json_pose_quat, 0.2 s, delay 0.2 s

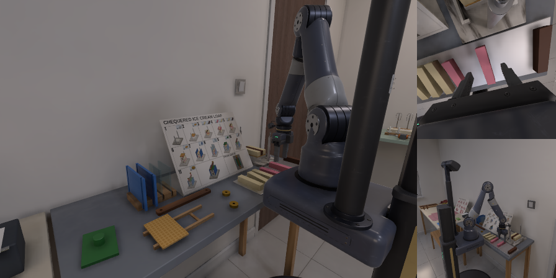R 324 -169 69, 0 1 -100, 10 -100 -1, 65. Base. Camera -186 622 385, 78 -57 -25, -59 -81 0
{"arm": {"position": [0.324, -0.169, 0.069], "rotation": [0.004, -0.999, -0.049, 0.001], "gripper": 0.065}, "base": [0.000, 0.000, 0.000]}

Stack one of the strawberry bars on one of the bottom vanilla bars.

{"arm": {"position": [0.317, -0.169, 0.061], "rotation": [0.004, -0.999, -0.049, 0.002], "gripper": 0.037}}
